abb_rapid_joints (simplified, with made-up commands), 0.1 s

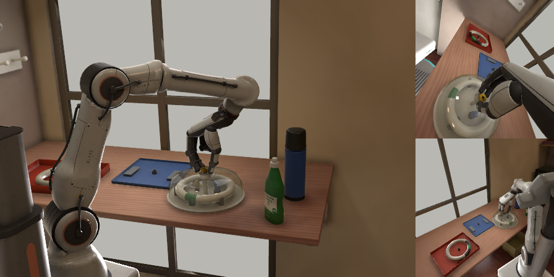R joints 33 14 91 -2 110 -152, 508 -152 870, -1 0 -100, 19 98 0, 22, tips 21 42 177, 33 86 178, 9 84 178, -14 57 94, -30 55 85. Torso joints 278. Base. Camera -749 -806 1433, 85 43 -31, 44 -90 -3
MoveAbsJ [32.8,14.0,91.3,-2.0,110.5,-151.6], v10, fine, tool0;
g_MoveTo 21.8;
Set_thumb [21.1,41.9,176.6];
Set_index [33.4,86.1,177.7];
Set_middle [8.8,83.8,178.0];
Set_ring [-13.8,56.9,93.8];
Set_little [-29.8,55.5,84.5];
Set_torso [277.9];
Set_base [0.0,0.0,0.0];

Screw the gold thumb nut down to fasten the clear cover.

MoveAbsJ [34.9,7.5,99.6,8.7,95.5,-132.5], v500, fine, tool0;
g_MoveTo 18.9;
Set_thumb [21.3,41.9,176.6];
Set_index [33.4,83.0,177.7];
Set_middle [8.8,82.8,178.0];
Set_ring [-13.8,56.6,93.3];
Set_little [-29.5,55.4,84.4];
Set_base [-0.1,0.0,0.0];
